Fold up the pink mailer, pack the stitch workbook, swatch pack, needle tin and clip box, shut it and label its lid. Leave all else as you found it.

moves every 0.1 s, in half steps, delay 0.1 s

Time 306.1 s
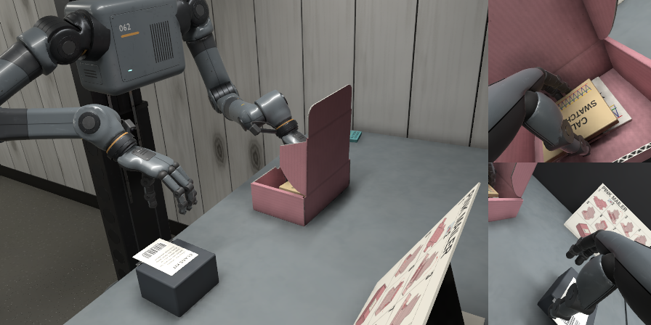C526 R449623453513599495592486464078t517499624i528594625m506594625r483594621e332575483 L525650513497600491422503562080t517501624i528405625m506404625r483403621e471617614

Li501509501r498502500
Li501509501r498502500
Li501509501r498502500
L500502500i501509501r498503500
L500506500i501510501r498503501
L498510499i501510501r498503501
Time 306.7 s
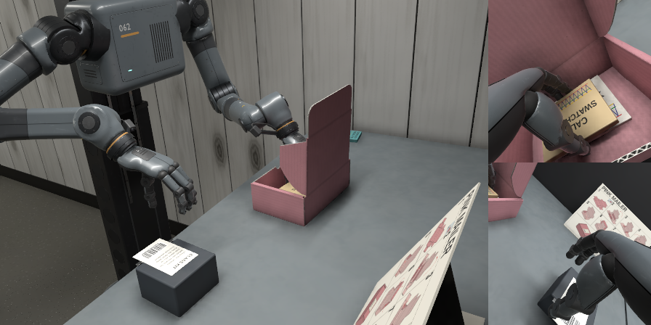C526 R448623453513599495592486464078t517499624i528594625m506594625r483594621e332575483 L525651513497600491422503562080t517501624i528405625m506404625r483404621e471617614

L498512499i501509501r498503501
L500512500i501509501r498501500
L502510501i501509501r498501500
L502510501i501509501r498501500
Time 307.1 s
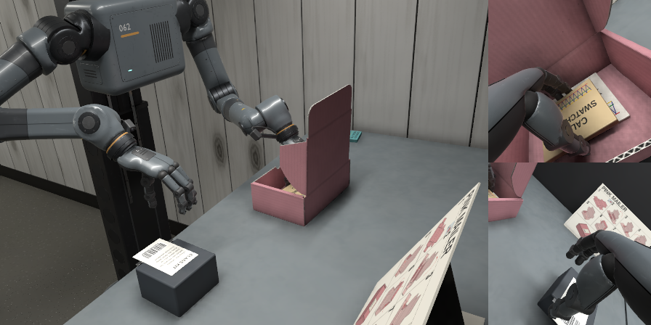C526 R448623453513599495592486464078t517499624i528594625m506594625r483594621e332575483 L525653513497600491422503562080t517501624i528405625m506404625r483404621e470617614

L500512500i501509501r498502500
L499498502i501509501r498502500
Li501509501r498502500
Li501510501r498502500
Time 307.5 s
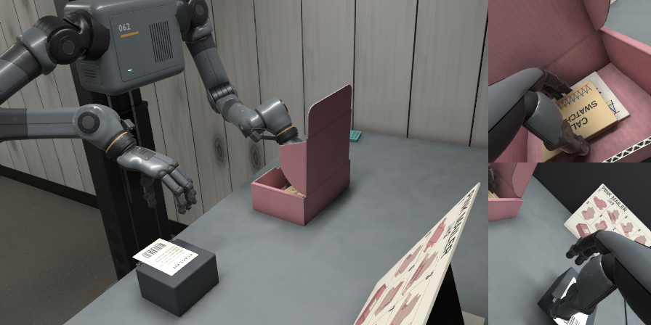C526 R448623453513599495592486464078t517499624i528594625m506594625r483594621e332575483 L525654513498600491422504562080t517501624i528405625m506404625r483404621e470617614

Lt501485501i501510501r498502500
Li501510501r498502500
Li501509501r498503501
Lt501491501i501506501m500502500r499502500
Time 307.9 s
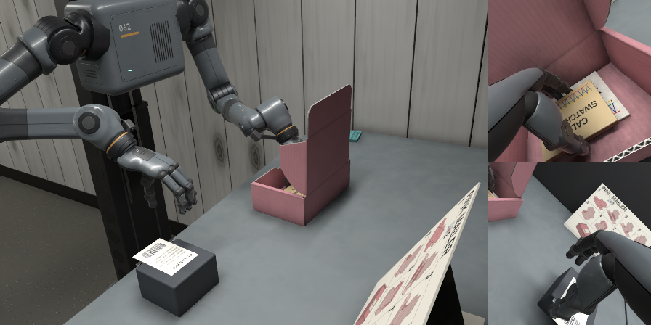C526 R448623453513599495592486464078t517499624i528594625m506594625r483594621e332575483 L525654513497600491422503562080t517501624i528405625m506404625r483404621e470617614

Lt500498500i500501500m500501500r499500500e510498502
Lt500501500i500499500m500499500r500499500
Lt500501500i500498500m500498500r500498500
L500500500502500501500t500501500i500498500m500497500r500497500
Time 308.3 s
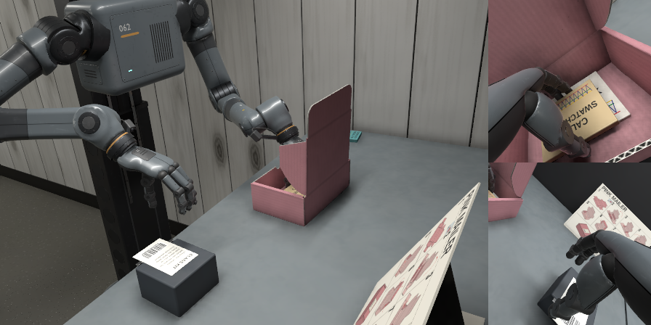C526 R448623453513599495592486464078t517499624i528594625m506594625r483594621e332575483 L525654513497600491422503562084t517503624i528403625m506403625r483403621e471617615

Lt500502500i500498500m500497500r500497500
L500500500500500500500t500503500i500497500m500496500r500496500
Lm500496500r500496500
Lt500502500i500498500
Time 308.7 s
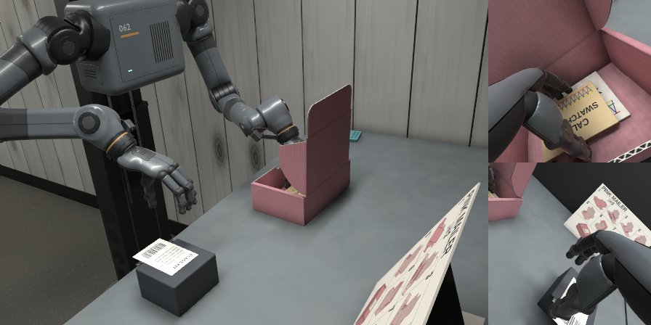C526 R448623453513599495592486464078t517499624i528594625m506594625r483594621e332575483 L525654513497600492422503562091t516506624i529399625m506398625r482398621e472617614

Lt500502500i500498500
hold
Lt500502500
hold
